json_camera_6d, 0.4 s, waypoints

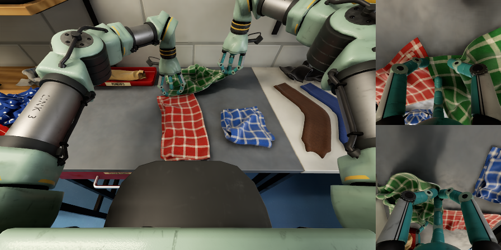R 171 -226 590, 0 60 80, -28 77 -57, 2, tips 0 -10 143, 6 4 142, -9 4 142. L -71 -157 636, 1 69 72, -19 -71 68, 44, tips 0 30 147, 26 -15 146, -26 -15 146. Base. Head 0 52. Camera 1204, 0 -62 -79
{"right": {"position": [0.171, -0.226, 0.590], "rotation": [0.960, 0.227, -0.166, -0.281, 0.769, -0.574], "gripper": 0.002, "thumb": [0.000, -0.010, 0.143], "index": [0.006, 0.004, 0.142], "middle": [-0.009, 0.004, 0.142]}, "left": {"position": [-0.071, -0.157, 0.636], "rotation": [-0.982, 0.143, -0.120, -0.186, -0.708, 0.682], "gripper": 0.044, "thumb": [0.000, 0.030, 0.147], "index": [0.026, -0.015, 0.146], "middle": [-0.026, -0.015, 0.146]}, "base": [0.000, 0.000, 0.000], "head": [0.002, 0.900]}

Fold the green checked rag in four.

{"right": {"position": [0.171, -0.227, 0.590], "rotation": [0.960, 0.227, -0.166, -0.281, 0.769, -0.574], "gripper": 0.017, "thumb": [0.000, 0.010, 0.131], "index": [-0.017, -0.010, 0.122], "middle": [0.018, -0.010, 0.121]}, "left": {"position": [-0.071, -0.158, 0.640], "rotation": [-0.983, 0.147, -0.114, -0.186, -0.774, 0.605], "gripper": 0.043, "thumb": [0.000, 0.030, 0.147], "index": [0.026, -0.014, 0.146], "middle": [-0.025, -0.015, 0.146]}, "base": [0.000, 0.000, 0.000], "head": [0.002, 0.900]}
